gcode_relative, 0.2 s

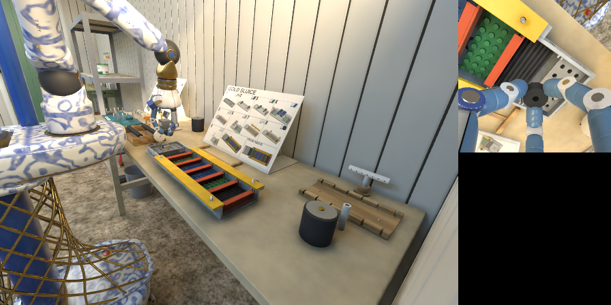R 317 -201 130, -1 14 -99, -11 98 14, 20, tips 0 -17 147, 16 9 146, -16 9 146. Base. Camera 27 -889 348, 60 71 -38, 77 -63 4

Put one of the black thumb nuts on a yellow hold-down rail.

G91 G1 X-28.5 Y-26.6 Z-11.4 A0.3 B0.1 C5.3 S5.1
